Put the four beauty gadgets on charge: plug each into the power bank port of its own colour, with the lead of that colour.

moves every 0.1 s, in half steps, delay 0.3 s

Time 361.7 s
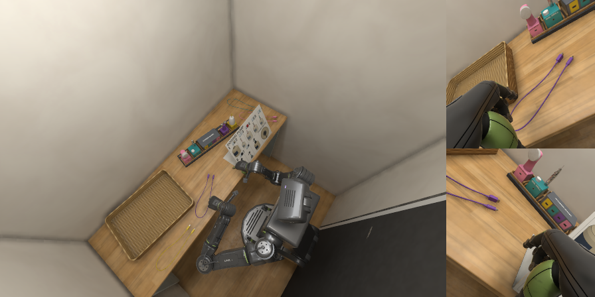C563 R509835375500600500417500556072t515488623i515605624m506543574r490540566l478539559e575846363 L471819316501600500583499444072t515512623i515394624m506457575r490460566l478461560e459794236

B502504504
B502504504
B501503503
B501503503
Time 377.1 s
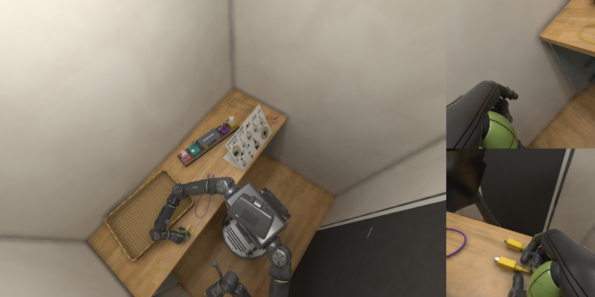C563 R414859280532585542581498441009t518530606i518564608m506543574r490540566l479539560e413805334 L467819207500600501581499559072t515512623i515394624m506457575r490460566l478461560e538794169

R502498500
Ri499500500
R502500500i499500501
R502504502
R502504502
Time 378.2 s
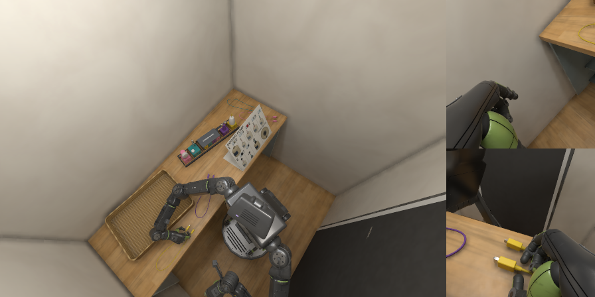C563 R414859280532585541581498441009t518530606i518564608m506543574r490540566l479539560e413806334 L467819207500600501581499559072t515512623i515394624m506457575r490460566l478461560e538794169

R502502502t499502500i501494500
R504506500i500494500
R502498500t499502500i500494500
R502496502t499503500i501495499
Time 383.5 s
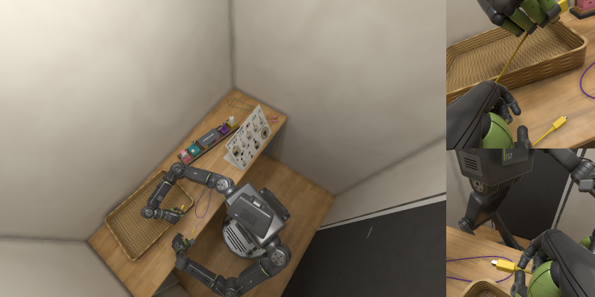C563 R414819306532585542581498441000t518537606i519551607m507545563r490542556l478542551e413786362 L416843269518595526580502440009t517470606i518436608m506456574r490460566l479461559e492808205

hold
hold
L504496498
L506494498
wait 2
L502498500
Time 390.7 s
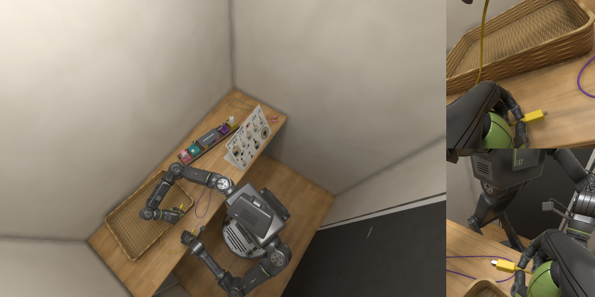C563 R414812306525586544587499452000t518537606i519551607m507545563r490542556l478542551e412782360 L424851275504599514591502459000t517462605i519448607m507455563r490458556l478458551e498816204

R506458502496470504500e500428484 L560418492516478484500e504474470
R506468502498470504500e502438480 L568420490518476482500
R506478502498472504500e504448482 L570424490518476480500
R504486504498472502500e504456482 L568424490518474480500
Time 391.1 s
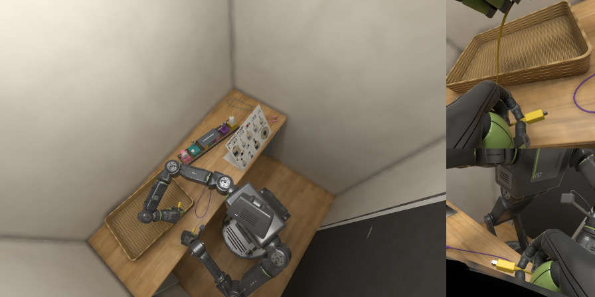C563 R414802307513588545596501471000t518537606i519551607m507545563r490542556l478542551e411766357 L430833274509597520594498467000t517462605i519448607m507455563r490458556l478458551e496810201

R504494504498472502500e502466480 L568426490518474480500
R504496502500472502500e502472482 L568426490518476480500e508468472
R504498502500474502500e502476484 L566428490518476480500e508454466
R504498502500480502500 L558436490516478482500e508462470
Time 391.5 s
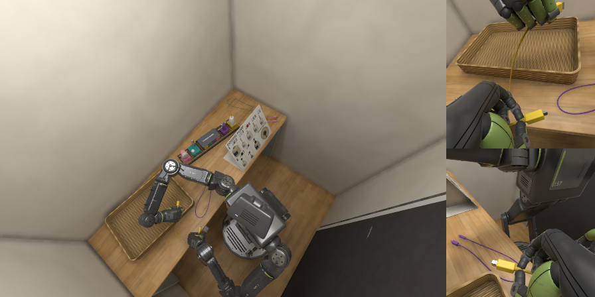C563 R414799308502589545600502492000t518537606i519551607m507545563r490542556l478542551e411754354 L445817273516592536598489485000t517462605i519448607m507455563r490458556l478458551e498806195

R504498502498484502500e502488492 L550448492514484486500
R504498502498488502500 L534464496508490490500
L522478498504494494500
R504496500500498500500
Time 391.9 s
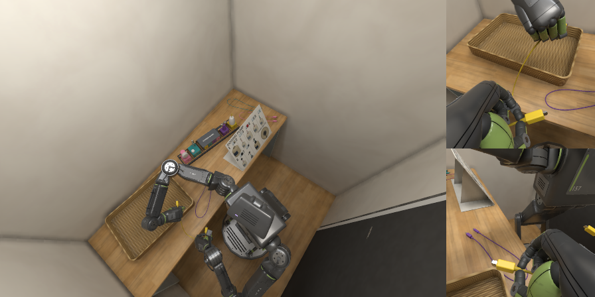C563 R414799308493589544600504509000t518537606i519551607m507545563r490542556l478542551e412750351 L458803271520584550597477499000t517462605i519448607m507455563r490458556l478458551e500799189

L504496500502498498500
R504498498
hold
hold
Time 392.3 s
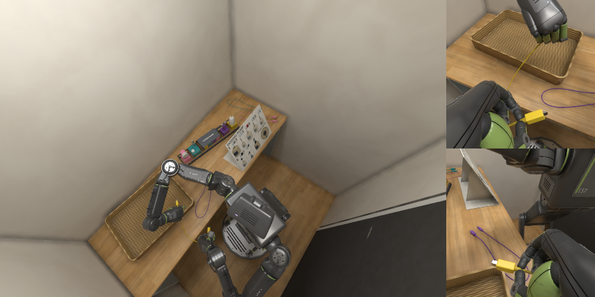C563 R414799308490590543599504514000t518537606i519551607m507545563r490542556l478542551e412748351 L461799271521582553596473502000t517462605i519448607m507455563r490458556l478458551e500797188

hold
hold
hold
hold
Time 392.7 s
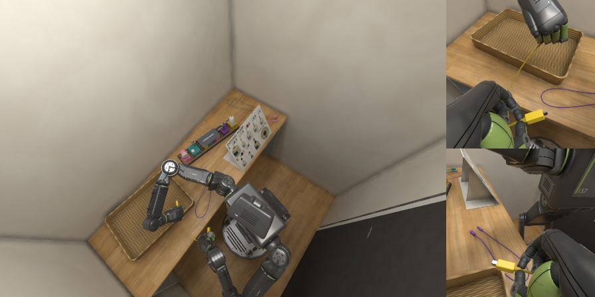C563 R414799308490590543599504514000t518537606i519551607m507545563r490542556l478542551e412748351 L461799271522582554596473503000t517462605i519448607m507455563r490458556l478458551e500797188

hold
B500499499
B497496491
B491490478
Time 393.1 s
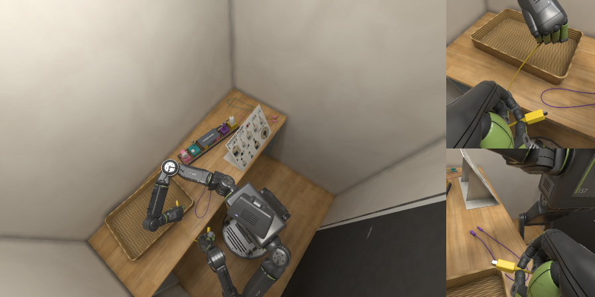C563 R414799308490590543599504514000t518537606i519551607m507545563r490542556l478542551e412748351 L461799271522582554596473503000t517462605i519448607m507455563r490458556l478458551e500797188

B485484463
B480478450
B476473439
L502498506 B473470432
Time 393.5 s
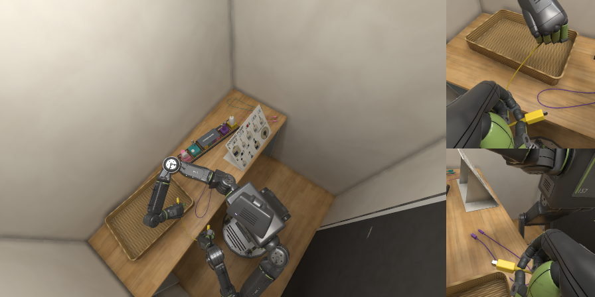C563 R415799315492589544599504509000t518537606i519551607m507545563r490542556l478542551e414748357 L461799276524581553596473498000t517462605i519448607m507455563r490458556l478458551e497797191

R500498502 B471469428
B470469426
L504498494500500502500 B471470429
B474472435
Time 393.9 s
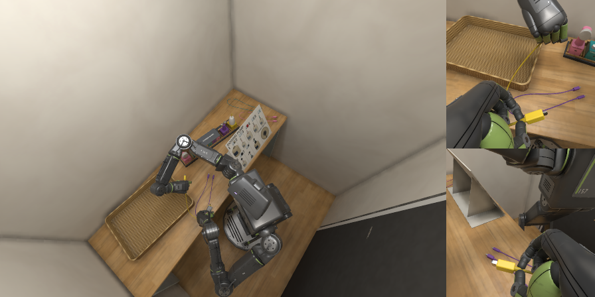C563 R423799353500590544599504491000t518537606i519551607m507545563r490542556l478542551e429748390 L461799306533582547594473481000t517462605i519448607m507455563r490458556l478458551e482797212

B478476443
B482481454
B488486468
B494492483
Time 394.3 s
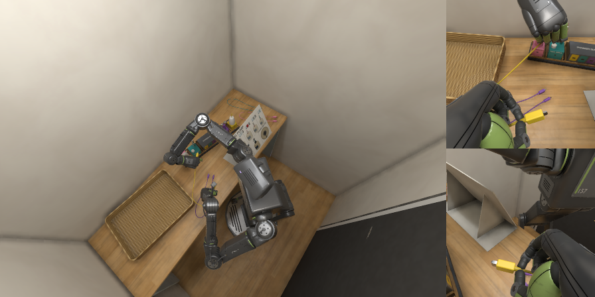C563 R440799390509590543595504470000t518537606i519551607m507545563r490542556l478542551e453748425 L468799336542582539588473462000t517462605i519448607m507455563r490458556l478458551e469797241

hold
hold
hold
hold
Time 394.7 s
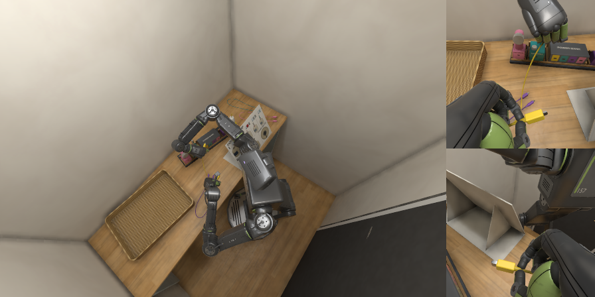C563 R449799404513590542593504463000t518537606i519551607m507545563r490542556l478542551e468748440 L472799348545582535585473455000t517462605i519448607m507455563r490458556l478458551e464797255

hold
hold
hold
hold
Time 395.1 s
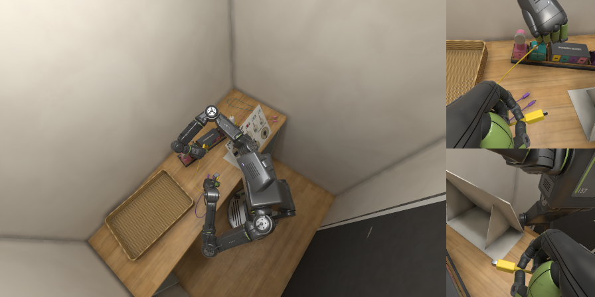C563 R448799403513590542593504463000t518537606i519551607m507545563r490542556l478542551e468748441 L471799347545582536585473455000t517462605i519448607m507455563r490458556l478458551e464797255

hold
L502498498
hold
L504498500
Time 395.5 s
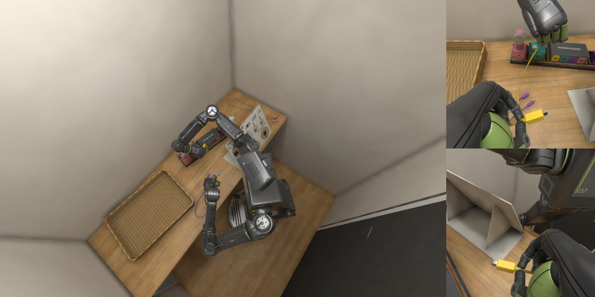C563 R448799403513590542593504463000t518537606i519551607m507545563r490542556l478542551e468748441 L471799347545582536585473455000t517462605i519448607m507455563r490458556l478458551e464797256

hold
R504498498
R504508498500496500500
R504520498500492500500
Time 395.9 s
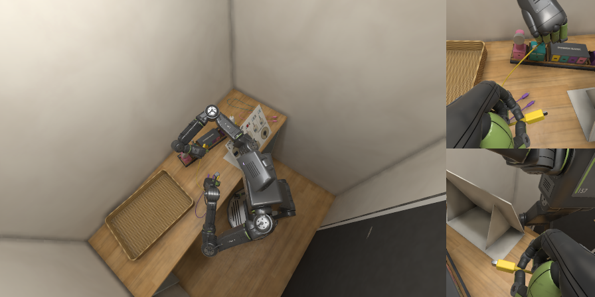C563 R448799403513590542593504463000t518537606i519551607m507545563r490542556l478542551e468748441 L471799347545582536585473455000t517462605i519448607m507455563r490458556l478458551e464797256

R506542498502484500500
R508564498504478498500
R510586496504470498500e474528482
R510598496502464498500e470530476
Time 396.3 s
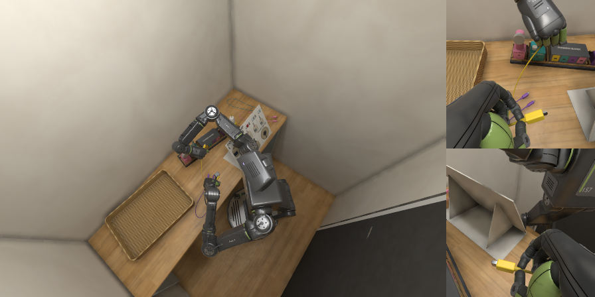C563 R448802403511590543594504467000t518537606i519551607m507545563r490542556l478542551e468749441 L471799347545582536585473455000t517462605i519448607m507455563r490458556l478458551e464797256

R510604498504462496500e466540472
R508604500504464494500e466546470
R506592500504468494500e470540470
R506574500504474496500
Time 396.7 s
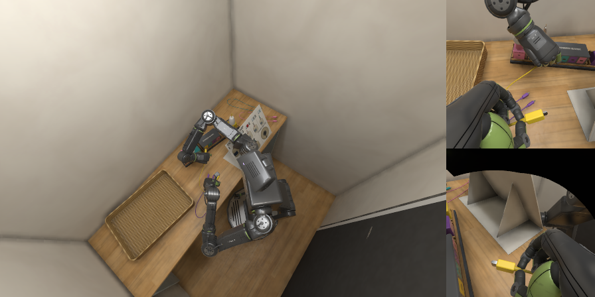C563 R449822403503588547599503490000t518537606i519551607m507545563r490542556l478542551e462755437 L471799347545582536585473455000t517462605i519448607m507455563r490458556l478458551e464797256

R504550498502482498500
R504530500500490500500
R502512498500496500500
hold
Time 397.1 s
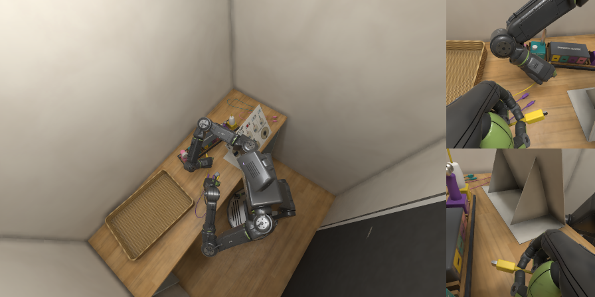C563 R450841403496586550599498511000t518537606i519551607m507545563r490542556l478542551e456764431 L471799347545582536585473455000t517462605i519448607m507455563r490458556l478458551e464797256

R502496498
hold
R502498500
R502502500
R502508502
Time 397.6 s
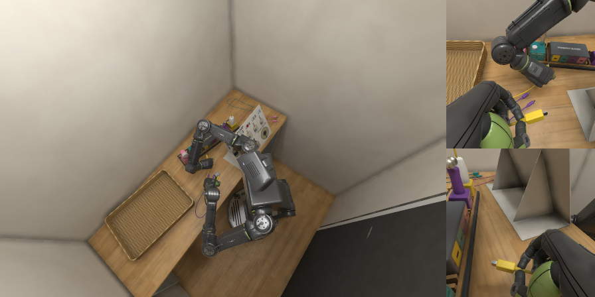C563 R450843403495586550599498514000t518537606i519551607m507545563r490542556l478542551e455767429 L471799347545582536585473455000t517462605i519448607m507455563r490458556l478458551e464797256

R502518506
R500526512
R500536516
R500542518
R502540514
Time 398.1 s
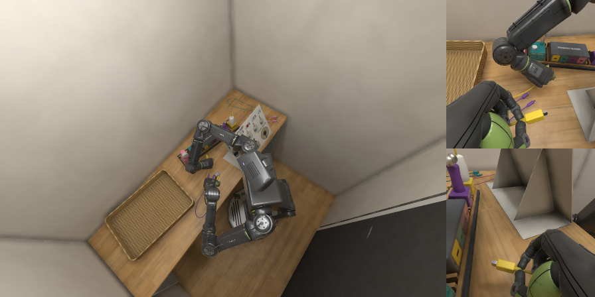C563 R450846404494586550599498514000t518537606i519551607m507545563r490542556l478542551e455768430 L471799347545582536585473455000t517462605i519448607m507455563r490458556l478458551e464797256

R502530508e496512494
R502520502
R502514498
R502510498
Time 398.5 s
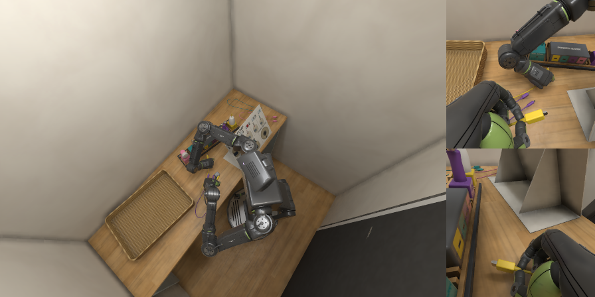C563 R449854408495586550599498514000t518537606i519551607m507545563r490542556l478542551e455773430 L471799347545582536585473455000t517462605i519448607m507455563r490458556l478458551e464797256

R502504498
hold
hold
hold
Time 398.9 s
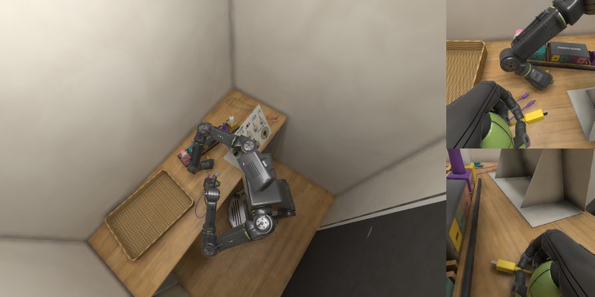C563 R449859408495586550599498514000t518537606i519551607m507545563r490542556l478542551e454775429 L471799347545582536585473455000t517462605i519448607m507455563r490458556l478458551e464797256

Rt501510495i502493495m500500502r500500502l501499501
Rt500501500i500504499m500499504r500499504l501498505
R502498500t500494501i499512500m500499509r500499506l500499505
Rt500493501i499512500m500499505r500499504l500499503
Rt500493501i499509501m500500503l500500502
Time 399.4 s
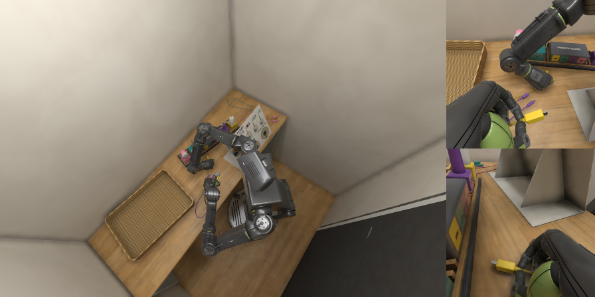C563 R449859408495586550599498514000t518537606i519552607m507544564r490542557l479541552e454775429 L471799347545582536585473455000t517462605i519448607m507455563r490458556l478458551e464797256

Rt500497500i499503500m500500504r500500502l500500502
Rr500500502l500500502
Rt500501500i500499500r500500502
Rr500500502
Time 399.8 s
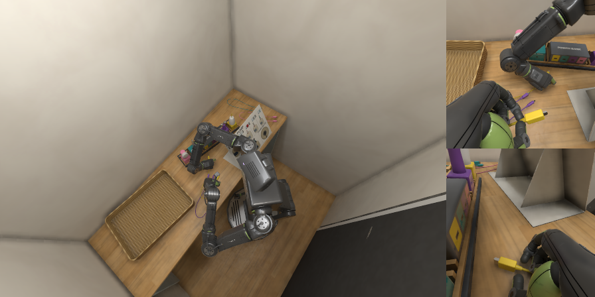C563 R449859409495586550599498514009t518530607i518565608m507543571r490541562l478540557e454775429 L471799347545582536585473455000t517462605i519448607m507455563r490458556l478458551e464797256

R502496498l501499501
R502492498r500499501 L500500496500498498500
R502486498r500499501 L498502494502496496500
R502474498 L494504488504490492500
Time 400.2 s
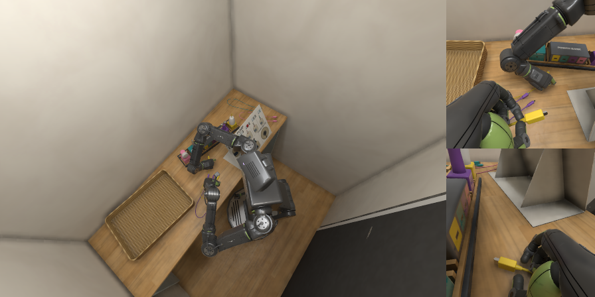C563 R449859409495586550599498514009t518530606i518564608m507543574r490541565l478540559e454775429 L471799347545582536585473455000t517462605i519448607m507455563r490458556l478458551e464797256

R502460498 L490508484504484486500
R502444498 L488512480506480482500
R500430498 L484514476506478478500
R492424494496508502500e514458516 L482516474506476476500
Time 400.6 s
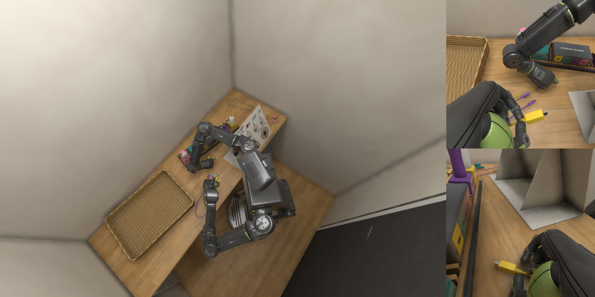C563 R449855409494586550599498514008t518530607i518564608m507543574r490540566l479539559e455773430 L470800346547579539586470459000t517462605i519448607m507455563r490458556l478458551e465798254

R484424490492516504500e514458514 L482516474508474476500
R476436488490524504500 L482516474508474476500
R470452486488530506500 L482516474506474476500
R466462486486534506500 L482518474506474476500
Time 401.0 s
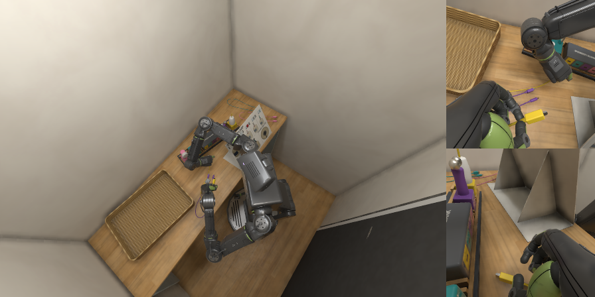C563 R448841408495588548599500511008t518530607i518564608m507543574r490540566l479539559e457766433 L466803342551569551586457472000t517462605i519448607m507455563r490458556l478458551e469803249

R466464486484534506500 L482518474508474476500
R468466484484532508500 L482516476508474476500
R468466484486532508500 L484516476506474476500
R468466484486534506500 L486518474506476476500
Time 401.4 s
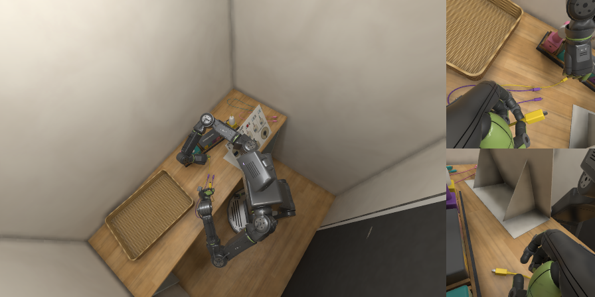C563 R441831405502592539599503488008t518530607i518564608m507543574r490540566l479539559e460761436 L462806337551556565581443486000t517462605i519448607m507455563r490458556l478458551e476808243

R468466484484534506500e506490504 L484516474508476476500
R470466486484532506500 L482516476508474476500
R470466486486532508500 L484516476506474476500
R470466486486532508500 L486516476506474476500
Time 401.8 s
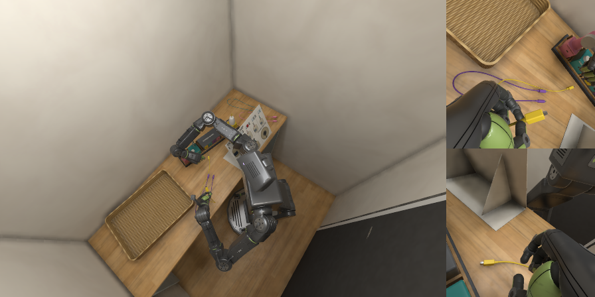C563 R434824401506596527593505463008t518530607i518564608m507543574r490540566l479539559e462760438 L458810332547543577571429496000t517462605i519448607m507455563r490458556l478458551e482813238

R470466486486532506500 L484516476508474478500
R470466484486534506500 L484516476508474478500
R470468484488534504500 L486516476508474476500
R470468486488534504500e504492502 L486516478508474476500
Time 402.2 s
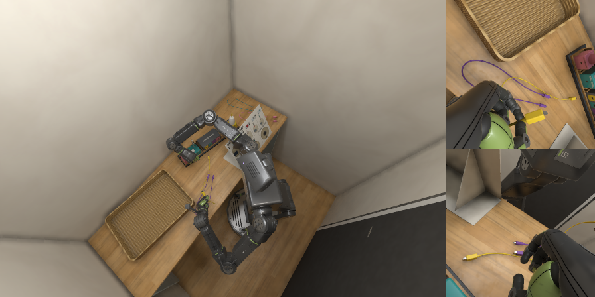C563 R427817398506599515581504442008t518530607i518564608m507543574r490540566l479539559e464759440 L453813328538531587556418505000t517462605i519448607m507455563r490458556l478458551e488816234

R472468486488534504500 L484516478506474476500
R472468486490536506500 L484516478506474476500
R472470486490536504500 L486514478508476476500
R472468486488534504500 L486516478508476476500
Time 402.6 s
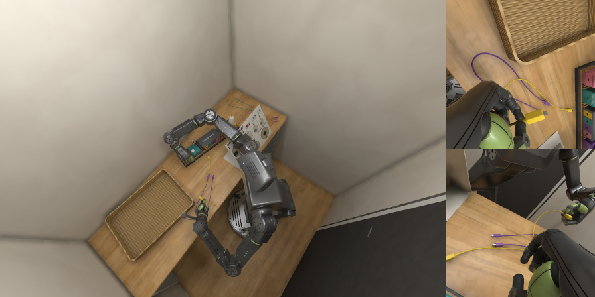C563 R420810394506600504564499423008t518530607i518564608m507543574r490540566l479539559e465758441 L449816324525520595539409509000t517462605i519448607m507455563r490458556l478458551e494819231

R472468484488534504500 L486516478506474476500
R472468484488534504500 L486514478506474476500
R472468486488534506500e510492508 L486514480508474476500
R472468486488534506500e512490508 L486514480508474476500
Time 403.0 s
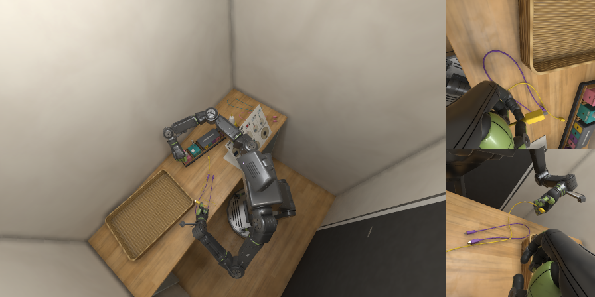C563 R414804391503600494542494409008t518530607i518564608m507543574r490540566l479539559e466758443 L445820319509512599520403510000t517462605i519448607m507455563r490458556l478458551e498821229

R474468486488534504500 L488514480506476476500
R480474488490528502500 L488510482506480480500
R484478490492522502500 L490508486506482484500
R488484492496516504500 L494506492504488490500
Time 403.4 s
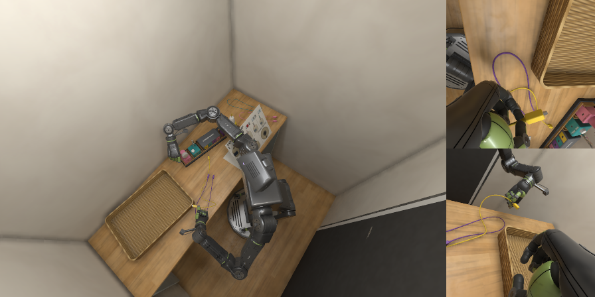C563 R407797387497599485518486403008t518530607i518564608m507543574r490540566l479539559e469756444 L440823315492507599500400507000t517462605i519448607m507455563r490458556l478458551e502822227

R494490494498510502500 L498502494502494494500
R500494496
hold
R502498498500500502500
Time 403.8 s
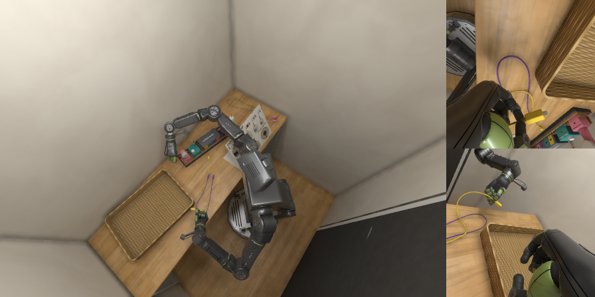C563 R403794386493598481503482402008t518530607i518564608m507543574r490540566l479539559e470756446 L438825312482505598489401503000t517462605i519448607m507455563r490458556l478458551e504823227

hold
hold
B500500499
L502498500500498500500 B499498494
B498495484
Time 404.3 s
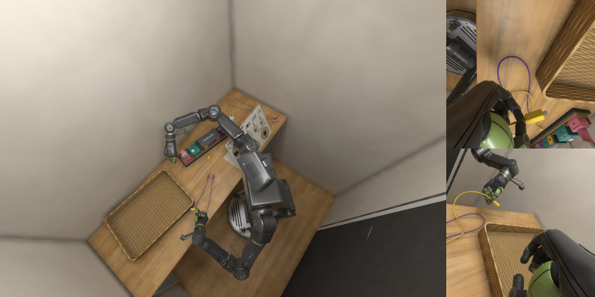C563 R403793385493598481502481402008t518530607i518564608m507543574r490540566l479539559e471756446 L438825312481505598488401502000t517462605i519448607m507455563r490458556l478458551e504823227

B496492472
B495489461
B493486451
B492483442
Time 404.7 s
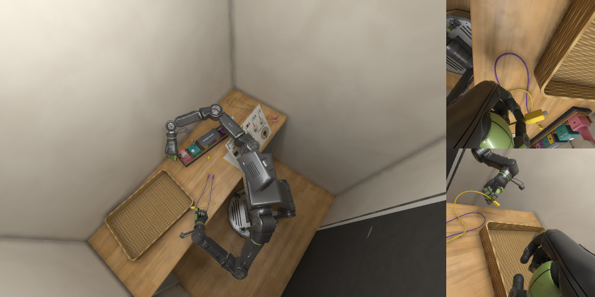C563 R405793390492598482499481402008t518530607i518564608m507543574r490540566l479539559e473756449 L437825316483504598488401502000t517462605i519448607m507455563r490458556l478458551e502823228

B491481434
B490479428
B489478424
B489478422
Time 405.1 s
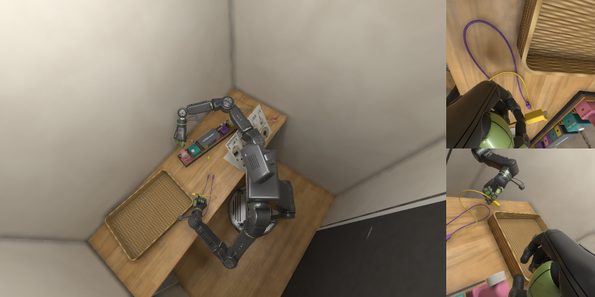C563 R417793417489598483484481403008t518530607i518564608m507543574r490540566l479539559e492756463 L438825339499505600489401504000t517462605i519448607m507455563r490458556l478458551e490823240

B489478421
B489478422
B489478425
B490479429
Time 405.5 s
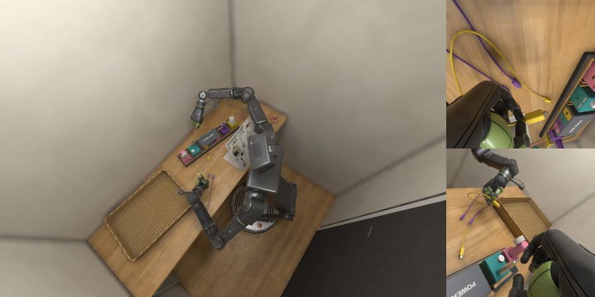C563 R443794453486598485462481409008t518530607i518564608m507543574r490540566l479539559e525756480 L446825372521505598490401507000t517462605i519448607m507455563r490458556l478458551e474823263

B491481436
B492484443
B493487453
B495489463
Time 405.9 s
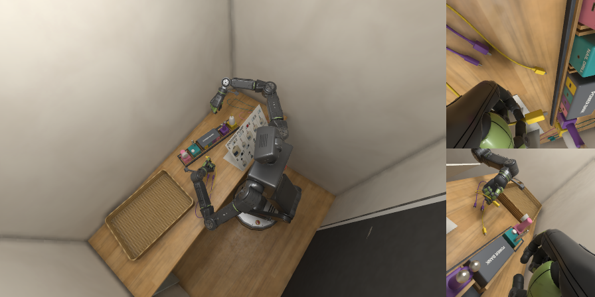C563 R475794481483598489443481420008t518530607i518564608m507543574r490540566l479539559e562756489 L460825401542505590492401509000t517462605i519448607m507455563r490458556l478458551e463823290

B497492474
B498496485
hold
hold
